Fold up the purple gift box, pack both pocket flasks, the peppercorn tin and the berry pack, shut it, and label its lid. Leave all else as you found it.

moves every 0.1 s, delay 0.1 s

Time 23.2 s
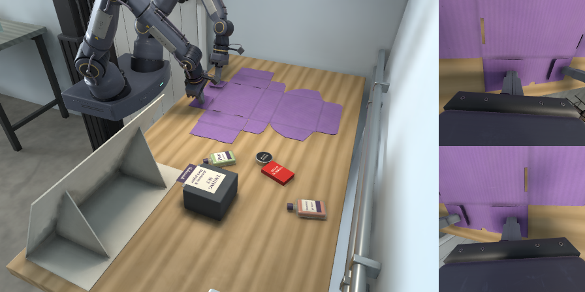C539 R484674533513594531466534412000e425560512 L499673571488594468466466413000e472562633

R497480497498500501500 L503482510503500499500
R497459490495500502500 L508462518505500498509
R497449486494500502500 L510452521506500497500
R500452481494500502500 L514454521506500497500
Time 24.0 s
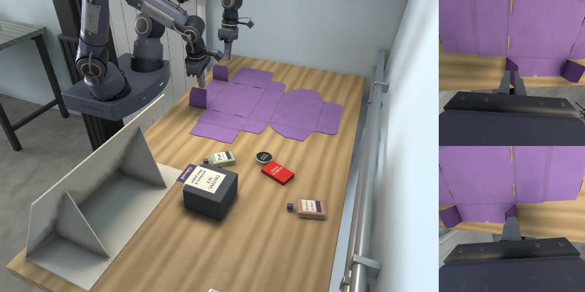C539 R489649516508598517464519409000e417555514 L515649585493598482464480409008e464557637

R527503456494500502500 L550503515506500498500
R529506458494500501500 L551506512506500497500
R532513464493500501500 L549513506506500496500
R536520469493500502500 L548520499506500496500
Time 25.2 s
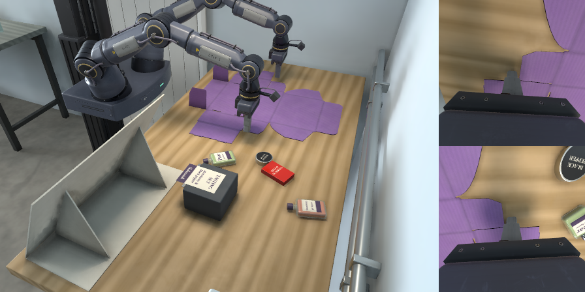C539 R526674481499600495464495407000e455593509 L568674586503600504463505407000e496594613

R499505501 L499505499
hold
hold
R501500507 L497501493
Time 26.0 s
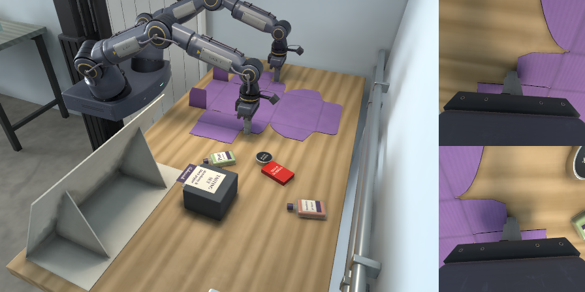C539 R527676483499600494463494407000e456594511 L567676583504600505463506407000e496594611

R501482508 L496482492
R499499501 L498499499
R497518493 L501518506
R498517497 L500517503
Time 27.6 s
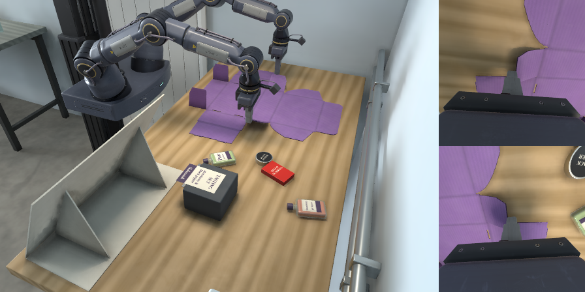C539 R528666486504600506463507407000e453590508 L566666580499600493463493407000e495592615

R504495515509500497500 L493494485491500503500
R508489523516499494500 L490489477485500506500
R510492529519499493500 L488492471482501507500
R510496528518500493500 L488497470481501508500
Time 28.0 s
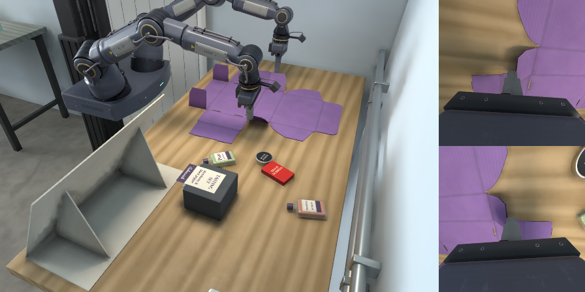C539 R531662493510597521464523409000e452591504 L563662575493597479464478409000e496593618

R509496526517500493500e499505492 L488497473482500507500
R508499526517500493500 L488501474483500506500
R508505525514500494500 L489505475486499505500
R508508524509501496500 L489508476490500503500
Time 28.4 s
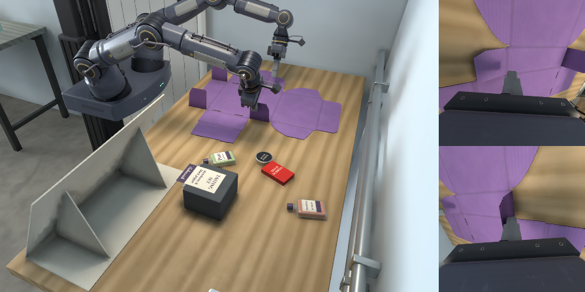C539 R535663504519588544468548418000e451592500 L559663563483588455467452419000e498596622

R507512522501500500500 L490512479499500500500
R505515518493500503500 L492514483507500497500
R504515512488500504500 L495514488512500495500
R502514509487500505500 L496513492513500495500
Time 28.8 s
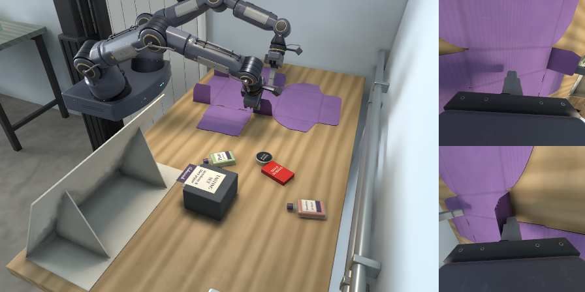C539 R538668512518589542467546417000e455594507 L555669554484589457467454418000e498596615

R501510506491500503500 L497510495509500496500
R500508504495500501500 L498508498505500498500
R500506502 L498506499
R500506501 L498506499
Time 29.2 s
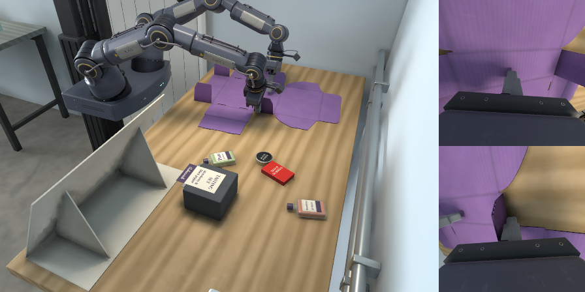C539 R539673515514594531465534413000e457595511 L554673552488594468465466413000e497596611

R499503501
hold
R499499500500500500500 L499499500
R499499500
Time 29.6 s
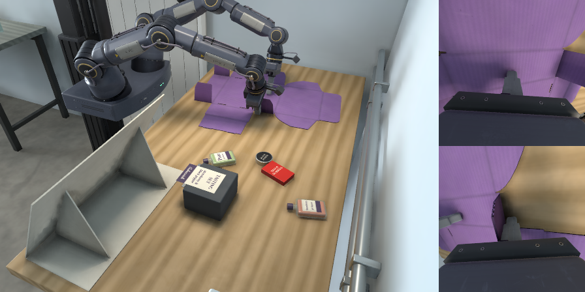C539 R540674515514594531465534413000e457596511 L554675552489594468465466413000e497597610

hold
L499494504501500499500
L501476516505499498500e496488506
L503465529509499497500
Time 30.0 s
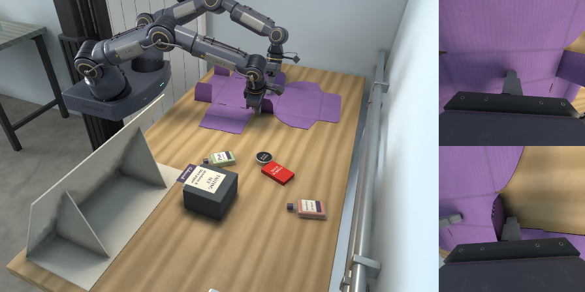C539 R540675515514594531465534413000e457596511 L555670555490595471465469411000e496594612

L508472541510498497500
R498499498498500500500 L513485550510498497500
R496500489493499501500 L516495553510499497500
R494499481489498502500 L516499554510499497500
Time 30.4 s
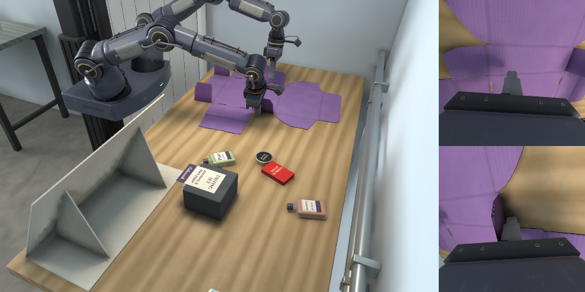C539 R539674514514595529465532412000e457595512 L559663572495598483466483408000e494588617

R493499478487498503500 L516500554510499497500
R493499478487499503500 L516502553511498497500
R492499477487499503500 L514510546511498497500
R492499477487498503500 L510520536509499497500
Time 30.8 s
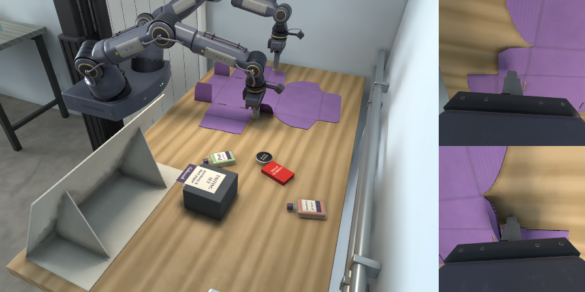C539 R537674504509599511467513407000e457594515 L567664595499600499468499405000e495589621

R493499478487498503500 L504526518505500498500
R494500481489499502500 L500526505
R496504489494500501500 L499519500
R497506496 L499509499
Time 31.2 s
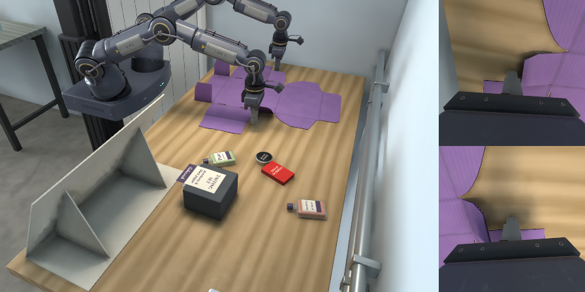C539 R534675495505600494469496405000e458594518 L569675602501600505468505405000e497593622

R498504500499500500500 L499503499
hold
hold
hold
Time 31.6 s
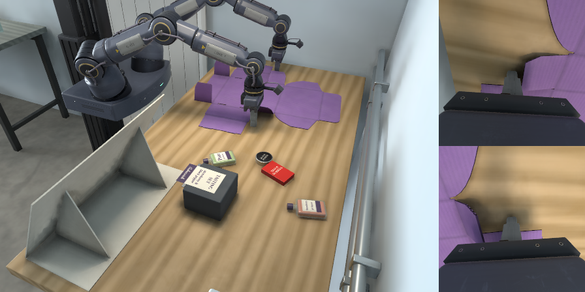C539 R534676495505600492469494405000e458594518 L569676602502600505468506405000e497593622

R502491509 L496501496
R504482518502499500500 L495501492
R504477519508499498500 L495501492
R504477516514500495500
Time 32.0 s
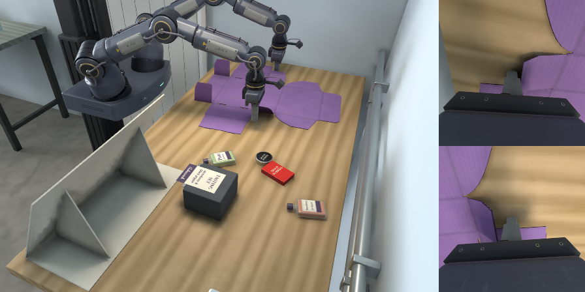C539 R536670501506600498469500405000e457592519 L569676601502600506468506405000e497592621

R504480515517500494500
R505482518518500494500
R506488521518500494500
R506493523517500495500
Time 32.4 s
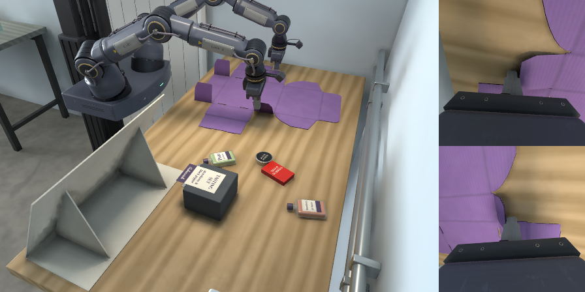C539 R538663509515596523470527408000e454590512 L569676601502600506468506405000e497592621

R506497525518500495500
R507499525517500495500
R507504526514500495500
R507508525509500497500
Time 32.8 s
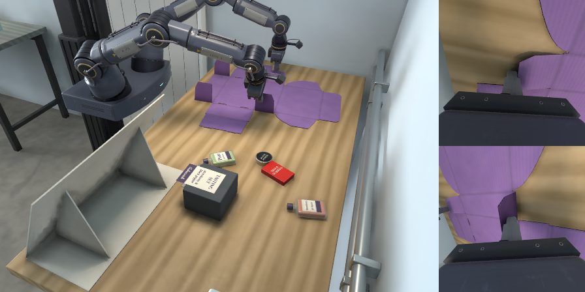C539 R542663520522586545473550418000e454592507 L569676601502600506468506405000e497592621

R505513522501500500500
R504515518493500502500
R503516513488500504500
R502514508486500504500
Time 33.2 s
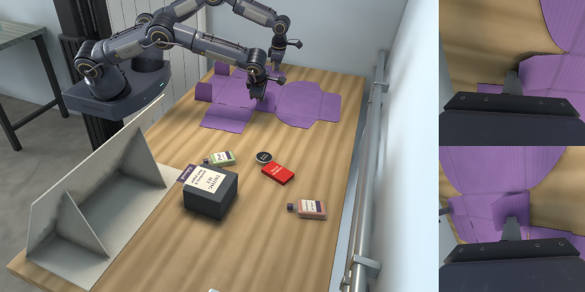C539 R545669528519590539472543414000e458595514 L569676601502600506468506405000e497592621

R500511505490500502500
R499507503496500501500
R499507502
R500506501
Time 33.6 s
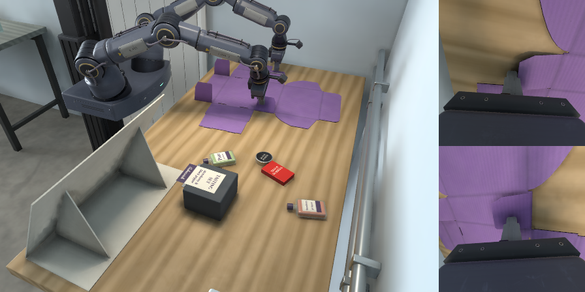C539 R545673530517594531471534411000e460597519 L569676601502600506468506405000e497592621

R499503500 L497501496
R499502500 L497499494
L496492492
L495483490498500501500
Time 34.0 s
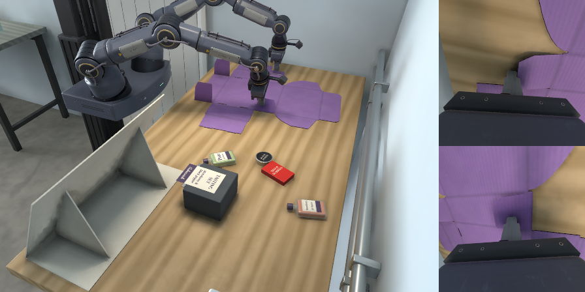C539 R545674530517594530471534411000e460597519 L568675600502600506468506405000e496592620

L494477487492500503500
L494476485486500504500
L494479482482500505500
L493483480482500506500
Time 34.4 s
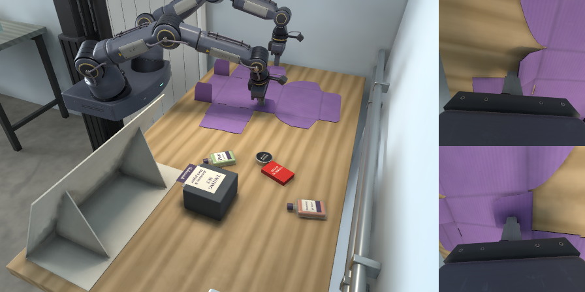C539 R545674530517594531471534411000e460597519 L566666594496599488469487406000e496590625

L491488477482500506500
L491492474482500505500
L490496474482500505500
L490500474483500506500
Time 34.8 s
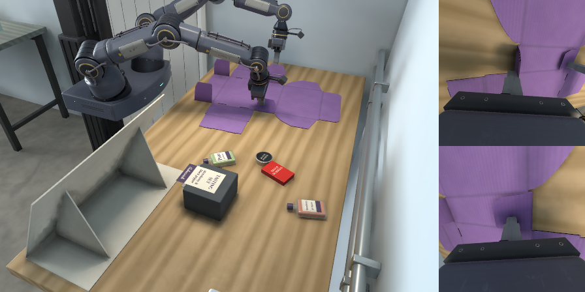C539 R545674530517594531471534411000e460597519 L563662583488592462471460413000e497592630

L491504474487500505500
L491508475491500503500
L492513478499500500500
L493515482507500497500
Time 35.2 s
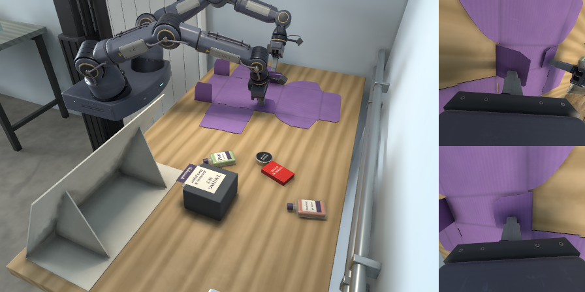C539 R545674530517594530471534411000e460597519 L559666573483586451473448419000e498595630

L495515486512500496500
L496513491514500496500
L497511495510500497500
L498508497505500498500
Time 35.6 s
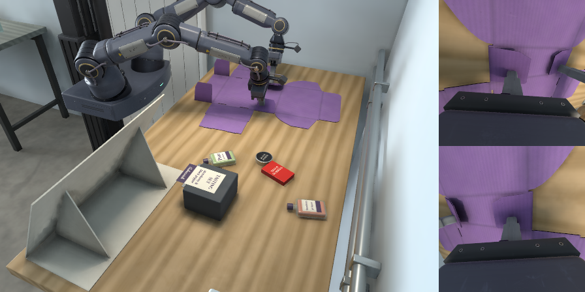C539 R545674530517594531471534411000e460597519 L558672568488593466471464411000e497593621

L499507499
L499506499
L499504499
R499502501500500500500
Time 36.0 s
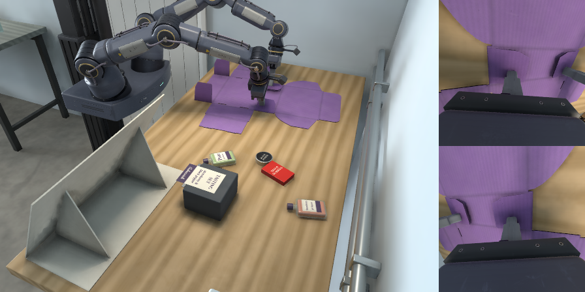C539 R545674530517594530471534411000e460597519 L558674568489594468471466411000e497594620

hold
hold
R495481499496500501500 L496481505502500499500
R491460496493500503540 L494459512504500499500
R488447496492500503540 L490447515504500498500
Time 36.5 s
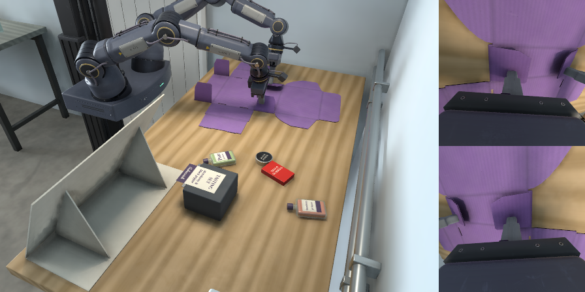C539 R544665529515596525470528409000e458592521 L557665571490595471470469410000e494588621

R484453497491500503540 L486452516505500498500
R474466503491500503540 L474463518505500499500
R463482510491500503540e476462518 L461476519505500499500
R460501515492500503540e477468520 L453488519505500499500
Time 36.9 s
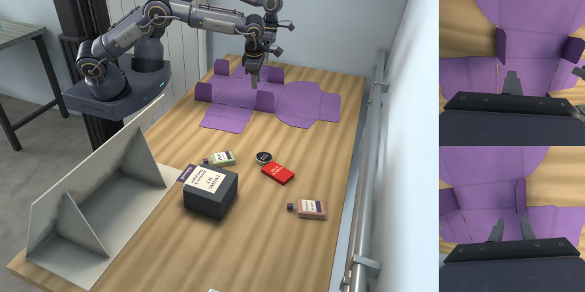C539 R533651531510599512469515406048e450577528 L546649578493597477470476408000e483572627

R463518516492500503540 L450495520505500499500
R477535513491500504540 L449499519505500499500
R492542508492500504533 L450499518505500499500
R497542504495499502500 L449499518505501499500
